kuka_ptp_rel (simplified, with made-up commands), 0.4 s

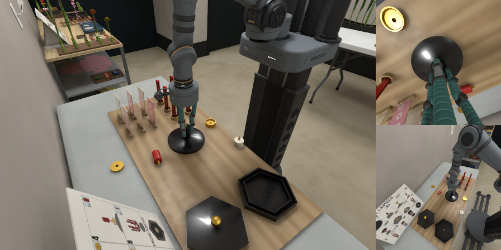R joints -27 32 51 123 1 7 160, 504 47 67, 0 0 -100, -20 98 0, 28. Torso joints 839. Base. Camera 808 582 594, -39 -67 -63, -85 53 -3

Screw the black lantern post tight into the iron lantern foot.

PTP_REL {A1 0.03, A2 -0.13, A3 -0.01, A4 -0.07, A5 0.07, A6 0.21, A7 0.05}
GRIP(43.6)
